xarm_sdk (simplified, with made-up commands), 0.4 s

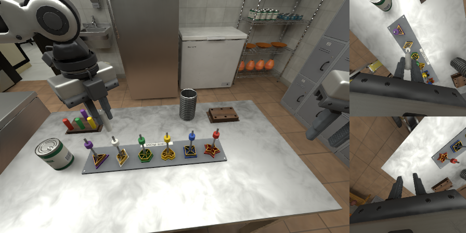R 317 -286 231, 0 0 -100, 39 92 0, 28. L 374 199 209, 0 0 -100, 80 -59 0, 16. Base. Head 3 43. Camera 123 4 452, 73 4 -68, 5 -100 0
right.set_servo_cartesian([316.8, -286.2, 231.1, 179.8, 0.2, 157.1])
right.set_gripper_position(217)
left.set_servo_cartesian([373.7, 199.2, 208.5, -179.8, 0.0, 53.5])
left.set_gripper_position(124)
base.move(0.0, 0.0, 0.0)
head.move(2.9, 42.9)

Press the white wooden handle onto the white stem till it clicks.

right.set_servo_cartesian([316.8, -286.2, 231.2, 179.8, 0.2, 157.0])
left.set_servo_cartesian([373.1, 199.4, 201.4, -179.9, 0.1, 53.5])
left.set_gripper_position(0)
